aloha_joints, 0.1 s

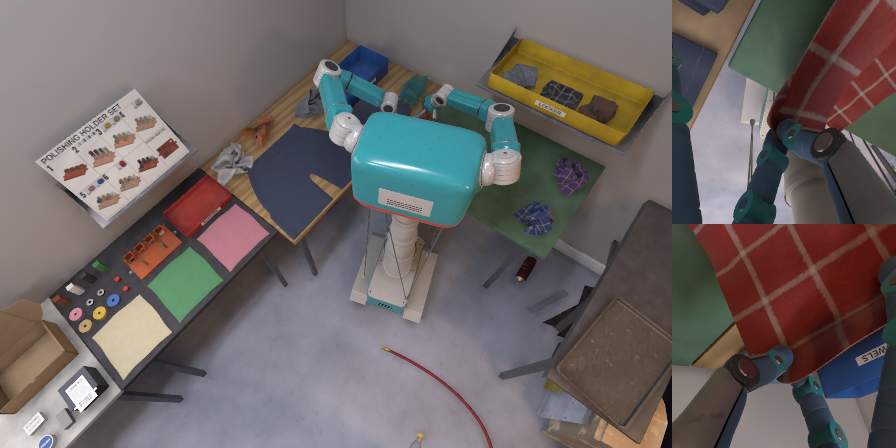R joints 74 11 -82 58 66 -44 4, 572 66 950, 38 38 -85, 31 81 50, 0, tips 0 -2 124, 75 0 122, 0 9 126, -75 0 122. L joints 76 52 -98 118 -105 59 52, 353 176 945, -1 -9 -100, 84 -53 4, 0, tips 0 3 124, 83 0 119, 0 -5 127, -83 0 119. Torso joints 579. Base. Camera -792 -85 2350, 40 22 -89, 35 -93 -8
[1.322, 0.915, -1.707, 2.061, -1.835, 1.035, 0.899, 0.00, 0.000, 0.003, 0.124, 0.083, 0.000, 0.119, 0.000, -0.005, 0.127, -0.083, 0.000, 0.119, 1.292, 0.198, -1.434, 1.018, 1.155, -0.764, 0.066, 0.00, 0.000, -0.002, 0.124, 0.075, 0.000, 0.122, 0.000, 0.009, 0.126, -0.075, 0.000, 0.122, 0.579, 0.000, 0.000, 0.000]

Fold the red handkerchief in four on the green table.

[1.312, 0.916, -1.710, 2.063, -1.854, 1.022, 0.888, 0.00, 0.000, -0.011, 0.115, 0.085, 0.000, 0.117, 0.000, 0.020, 0.114, -0.084, 0.000, 0.117, 1.287, 0.201, -1.436, 1.020, 1.152, -0.760, 0.065, 0.00, 0.000, 0.012, 0.115, 0.075, 0.000, 0.122, 0.000, -0.015, 0.111, -0.075, 0.000, 0.122, 0.579, 0.000, 0.000, 0.000]
